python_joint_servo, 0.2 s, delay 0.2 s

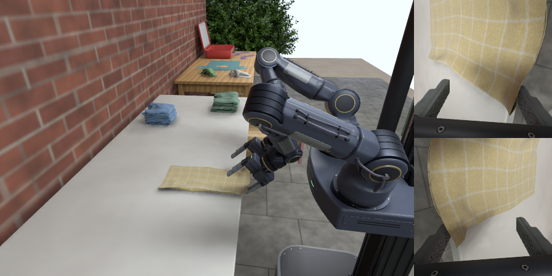R joints 4 62 26 134 -146 73 49, 435 -74 847, 74 4 -67, 67 2 74, 90. L joints -1 63 27 132 -140 75 51, 435 57 849, 74 1 -67, -67 -2 -74, 90. Torso joints 530. Base. Camera 379 878 1457, 18 -87 -46, -98 -19 -3
right.servo_j([0.070, 1.080, 0.452, 2.345, -2.556, 1.275, 0.861])
right.gripper.move(0.090)
left.servo_j([-0.009, 1.107, 0.478, 2.301, -2.438, 1.315, 0.889])
left.gripper.move(0.090)
torso.move(0.530)
base.move(0.000, 0.000, 0.000)

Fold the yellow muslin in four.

right.servo_j([0.067, 1.093, 0.449, 2.348, -2.562, 1.289, 0.869])
right.gripper.move(0.084)
left.servo_j([-0.016, 1.120, 0.469, 2.307, -2.452, 1.333, 0.895])
left.gripper.move(0.086)
